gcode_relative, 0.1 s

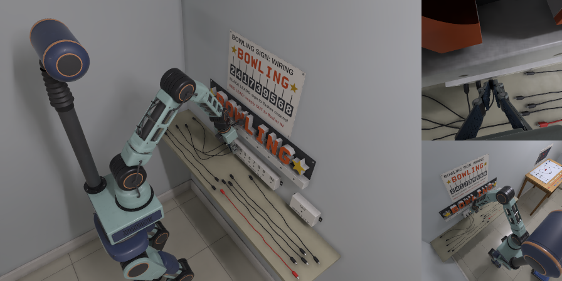R 573 74 104, 35 2 -94, 5 -100 0, 11. Base. Camera -144 -784 1205, 41 60 -68, 83 -56 1

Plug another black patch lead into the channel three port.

G91 G1 X0.4 Y0.2 Z0.0 A0.0 B0.0 C0.0 S0.0
